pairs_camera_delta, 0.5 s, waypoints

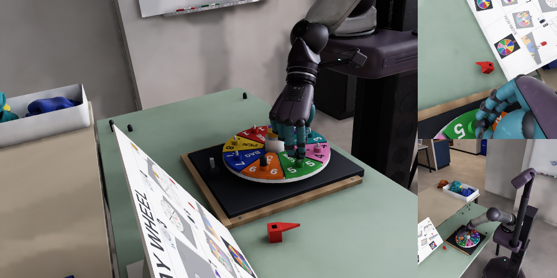R 188 23 708, 12 88 45, -51 45 -74, 7, tips 15 34 124, 24 56 125, 6 56 125, -10 43 56, -22 42 51. Base. Camera 448, -12 -89 -45

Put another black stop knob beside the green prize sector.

position x=+0 y=+6 z=+3 grip=-7 thumb thumb_x=+0 thumb_y=+10 thumb_z=-3 index index_x=-1 index_y=-6 index_z=-2 middle middle_x=+0 middle_y=-5 middle_z=-2 ring ring_x=+0 ring_y=+0 ring_z=+0 little little_x=+0 little_y=+0 little_z=+0 | base forward=+0 left=+0 turn_left=+0.0
